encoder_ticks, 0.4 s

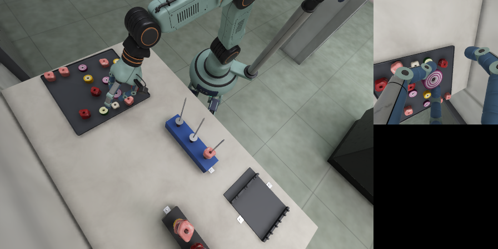R joints 35 5 88 12 48 26, 500 -301 199, 40 -24 -88, 35 -85 39, 58, tips 0 -7 147, 50 29 147, -39 23 147. Torso joints 63. Base. Camera 773 -45 743, -44 0 -90, -32 93 16
2450,2105,3051,2181,2597,2342,58,0,-7,147,50,29,147,-39,23,147,63,0,0,2048

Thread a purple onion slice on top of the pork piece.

2296,2046,3012,2064,2713,2523,43,0,-4,146,50,29,147,-33,19,146,63,0,0,2048
